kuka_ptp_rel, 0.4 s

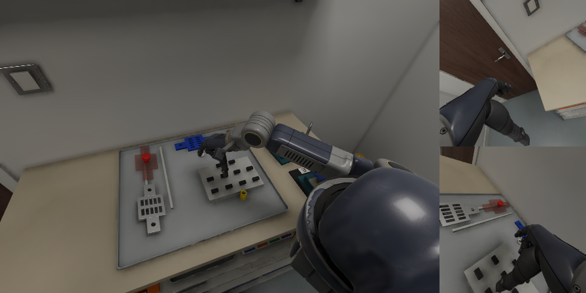R joints 81 68 -88 112 61 -59 19, 472 -271 109, 6 9 -99, 97 21 8, 72, tips 15 -13 123, 15 106 123, 6 44 74, -10 40 66, -22 39 60. L joints 94 89 -44 98 93 -99 4, 368 451 346, 0 0 -100, -100 0 0, 96, tips 15 12 123, 21 -106 124, 4 -106 125, -13 -107 122, -28 -104 102. Torso joints 601. Base. Head -34 44. Camera 100 -46 606, 59 -41 -70, -57 -83 0

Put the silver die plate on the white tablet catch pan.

R: PTP_REL {A1 -13.50, A2 -5.34, A3 -2.12, A4 1.79, A5 -14.51, A6 -1.85, A7 17.00}
R: GRIP(72.2)
L: PTP_REL {A1 -0.01, A2 0.09, A3 0.07, A4 -0.08, A5 0.07, A6 -0.06, A7 0.00}
